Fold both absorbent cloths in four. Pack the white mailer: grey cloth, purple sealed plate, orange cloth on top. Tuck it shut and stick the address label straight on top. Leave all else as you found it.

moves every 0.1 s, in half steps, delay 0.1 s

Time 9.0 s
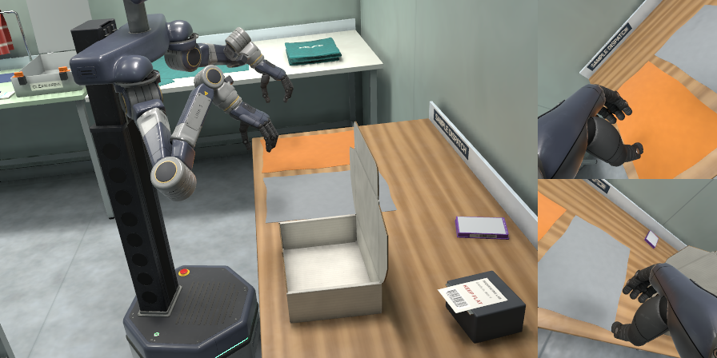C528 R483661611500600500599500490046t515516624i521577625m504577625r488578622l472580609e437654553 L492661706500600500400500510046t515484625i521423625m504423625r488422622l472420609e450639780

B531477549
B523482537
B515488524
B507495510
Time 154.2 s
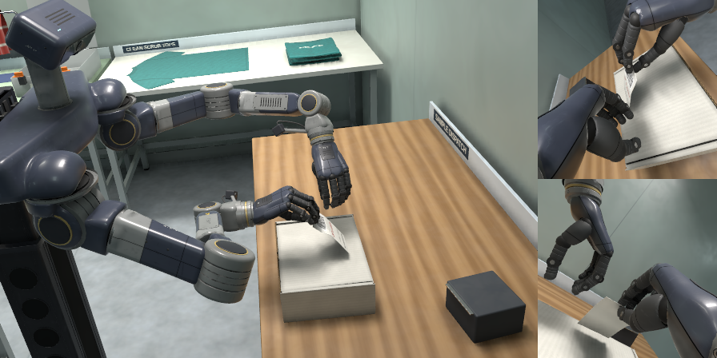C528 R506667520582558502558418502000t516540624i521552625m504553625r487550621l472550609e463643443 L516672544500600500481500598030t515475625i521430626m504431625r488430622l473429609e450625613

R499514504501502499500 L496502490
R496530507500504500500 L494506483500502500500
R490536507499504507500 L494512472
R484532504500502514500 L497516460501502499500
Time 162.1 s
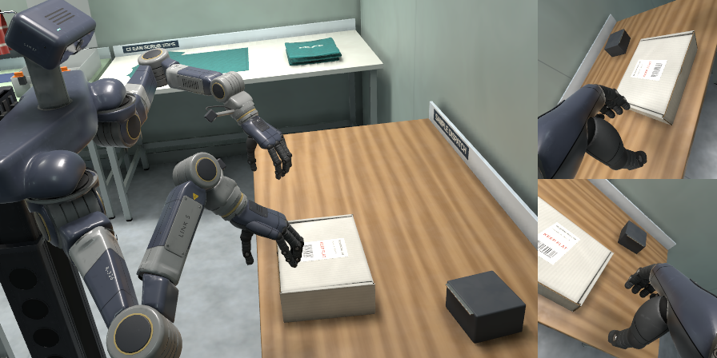C528 R483659472500600500600500502070t515504624i521589625m504589625r487589622l473588610e435645406 L481659568500600500422500563070t515496624i521411625m504411625r488410622l473411609e406605640

hold
hold
hold
hold
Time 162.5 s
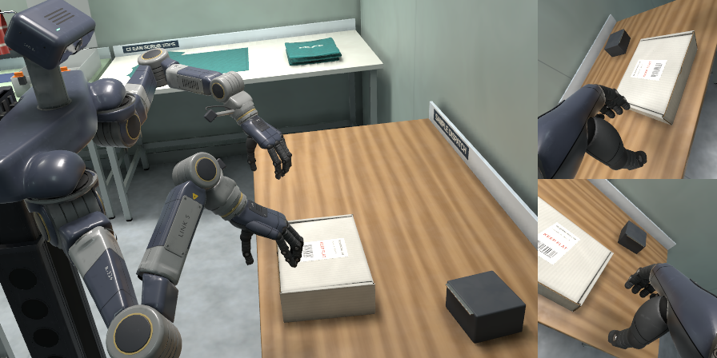C528 R483659472500600500600500502070t515504624i521589625m504589625r487589622l473588610e435645406 L481659568500600500422500563070t515496624i521411625m504411625r488410622l473411609e406605640

hold
hold
hold
hold
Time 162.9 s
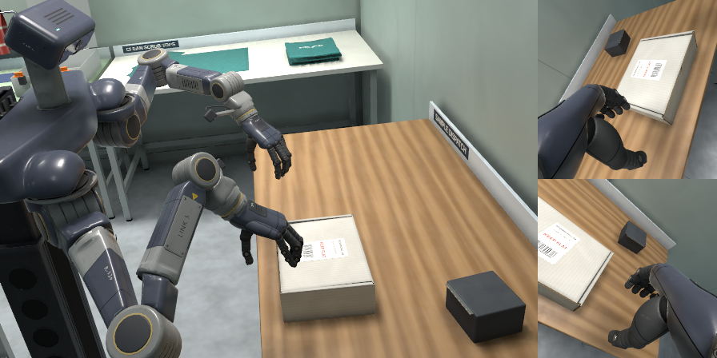C528 R483659472500600500600500502070t515504624i521589625m504589625r487589622l473588610e435645406 L481659568500600500422500563070t515496624i521411625m504411625r488410622l473411609e406605640

hold
hold
hold
hold
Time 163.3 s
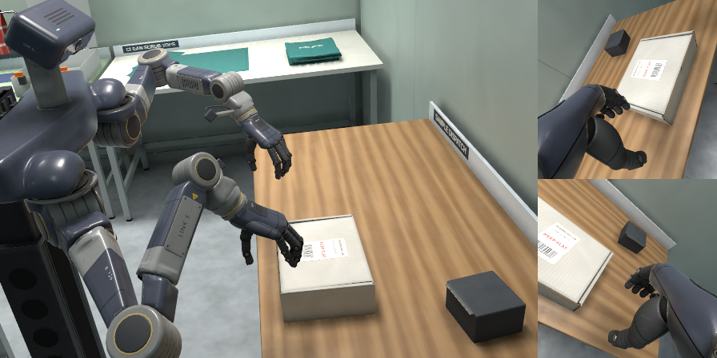C528 R483659472500600500600500502070t515504624i521589625m504589625r487589622l473588610e435645406 L481659568500600500422500563070t515496624i521411625m504411625r488410622l473411609e406605640

done
